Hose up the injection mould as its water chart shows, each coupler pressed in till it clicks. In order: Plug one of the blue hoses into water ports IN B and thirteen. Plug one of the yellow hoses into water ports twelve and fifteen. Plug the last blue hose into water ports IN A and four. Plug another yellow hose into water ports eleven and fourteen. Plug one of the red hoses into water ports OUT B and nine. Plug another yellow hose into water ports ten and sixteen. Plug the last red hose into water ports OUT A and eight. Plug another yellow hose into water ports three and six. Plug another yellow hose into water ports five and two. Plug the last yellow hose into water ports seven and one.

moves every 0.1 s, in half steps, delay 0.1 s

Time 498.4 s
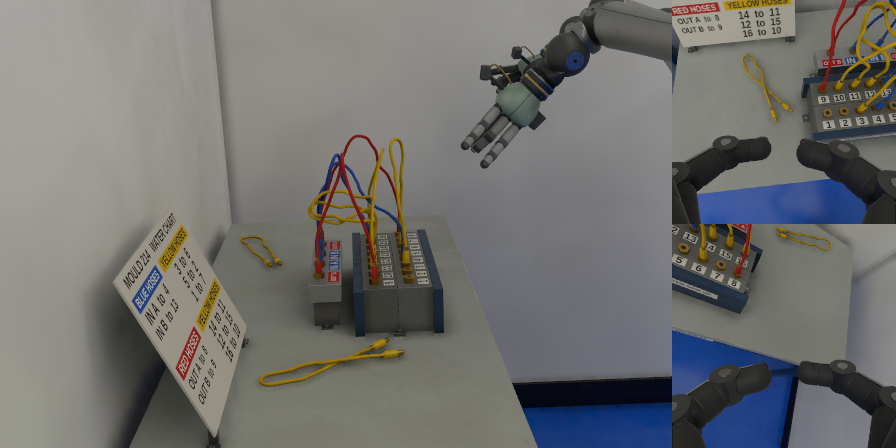C517 R593582734432571519477454586017t500482629i523602629m500517630r477602629e699544762 L554582614430571507518508598017t500518629i523399631m500483631r477399631e640536544

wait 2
R500500498 L502500498
hold
R502498498
L502498498
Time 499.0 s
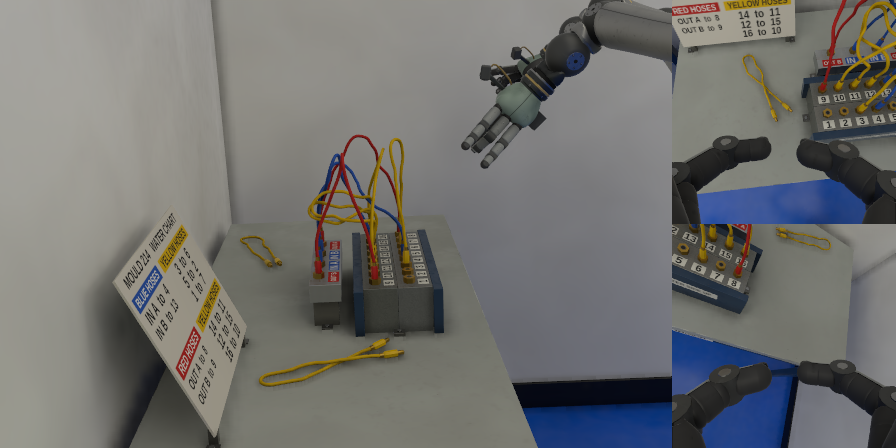C517 R592582734432571519477454586017t500482629i523602629m500517630r477602629e699544761 L555582614429571507518508598017t500518629i523399631m500483631r477399631e640536544

hold
B502501502
B509505509
B519511519
L494504494500500500500 B529516528
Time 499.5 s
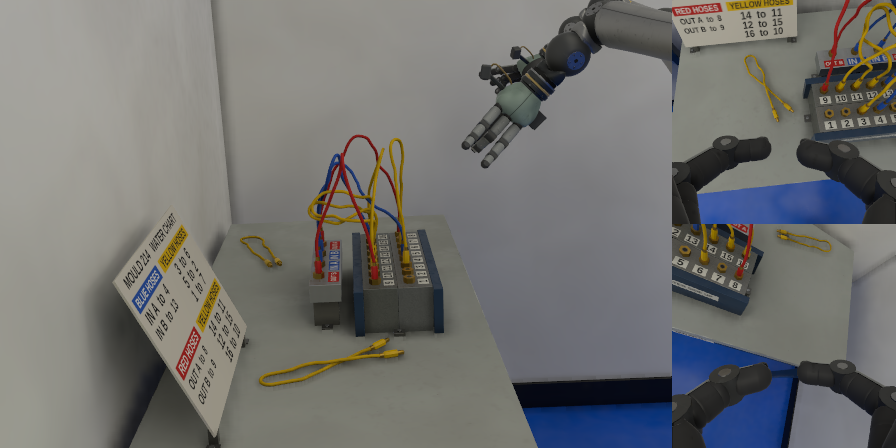C517 R591582732431570518476454586017t500482629i523602629m500517630r477602629e696544761 L554581612429570506517508598017t500518629i523399631m500483631r477399631e639536543

B537521536
B543526543
B549530550
B552532553
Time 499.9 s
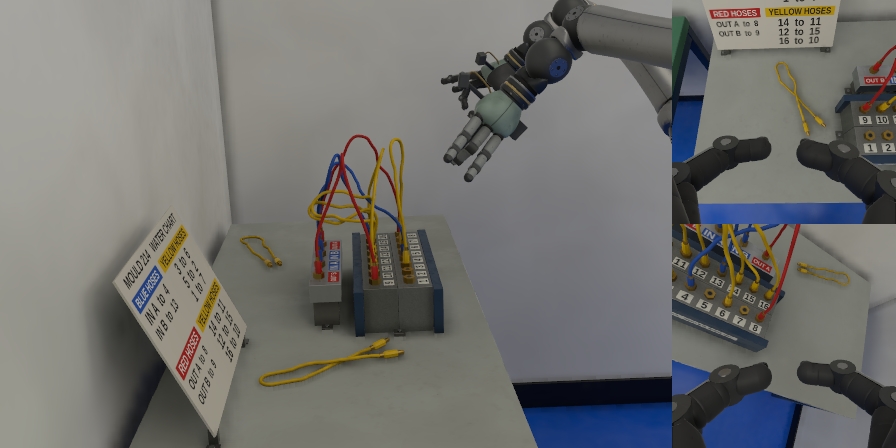C517 R563582713430571511467454582017t500482629i523602629m500517630r477602629e666544752 L539582589429570498506509599017t500518629i523399631m500483631r477399631e633536529

B554533555
B554532554
B553532554
B548529549
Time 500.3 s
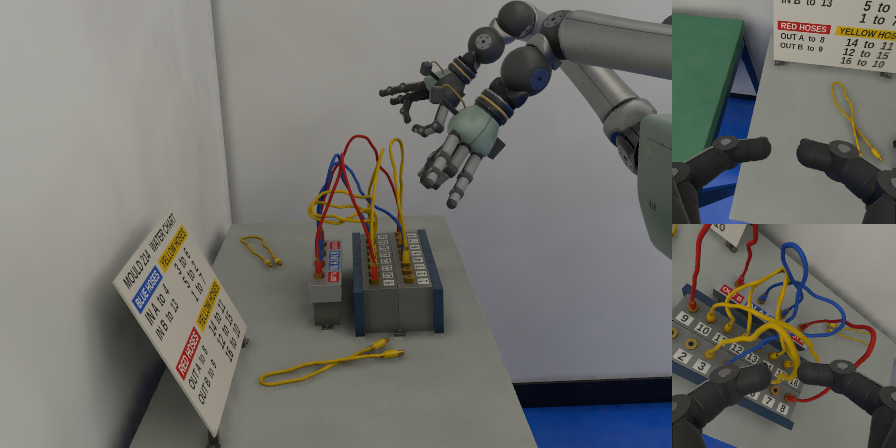C517 R527582676429571500454454576017t500482629i523602629m500517630r477602629e622544732 L524582551430570487490509599017t500518629i523399631m500483631r477399631e626536507

B542526543
B536521537
B528516529
B519511519
